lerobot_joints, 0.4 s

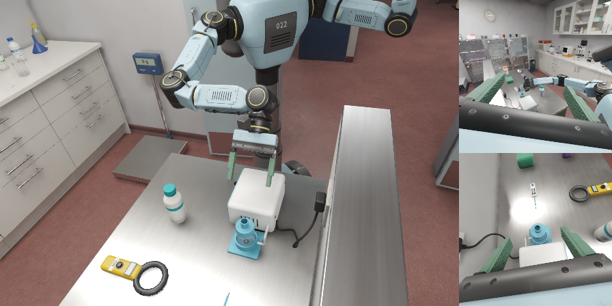R joints 66 49 -64 91 -149 90 76, 595 -410 212, 50 -49 -71, -68 -74 3, 91. L joints 75 33 -9 123 -80 73 1, 325 101 630, 26 -96 -7, -94 -24 -25, 110. Torso joints 422. Camera 1078 -641 763, -71 27 -65, 43 90 -9
{"right_j1.pos": 66.2, "right_j2.pos": 48.8, "right_j3.pos": -63.8, "right_j4.pos": 90.6, "right_j5.pos": -149.4, "right_j6.pos": 89.6, "right_j7.pos": 76.2, "right_grip.pos": 83, "left_j1.pos": 74.7, "left_j2.pos": 32.9, "left_j3.pos": -8.8, "left_j4.pos": 123.0, "left_j5.pos": -79.9, "left_j6.pos": 73.5, "left_j7.pos": 1.2, "left_grip.pos": 100, "t1.pos": 422.2}

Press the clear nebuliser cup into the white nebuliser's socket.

{"done": true}
